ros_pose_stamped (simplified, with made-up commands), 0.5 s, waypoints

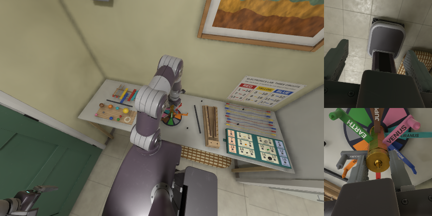R -3 -553 179, 0 0 -100, 89 -46 0, 37. L 422 159 313, 0 0 -100, 0 -100 0, 94. Base. Head -75 58. Camera -42 -69 923, 14 -51 -85, -97 -26 0
right_pose: {position: {x: -0.0031, y: -0.5533, z: 0.1788}, orientation: {x: 0.855, y: 0.518, z: 0.000, w: 0.001}}
right_gripper: {position: 0.0375}
left_pose: {position: {x: 0.4221, y: 0.1591, z: 0.3126}, orientation: {x: -1.000, y: 0.000, z: 0.001, w: 0.001}}
left_gripper: {position: 0.0940}
base: {forward: 0.0000, left: 0.0000, turn_left: 0.000}
head: {pan: -1.308, tilt: 1.011}

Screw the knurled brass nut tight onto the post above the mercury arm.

right_pose: {position: {x: -0.0027, y: -0.5532, z: 0.1788}, orientation: {x: 0.956, y: 0.294, z: 0.000, w: 0.000}}
right_gripper: {position: 0.0338}
left_pose: {position: {x: 0.4225, y: 0.1591, z: 0.3125}, orientation: {x: -1.000, y: 0.000, z: 0.001, w: 0.001}}
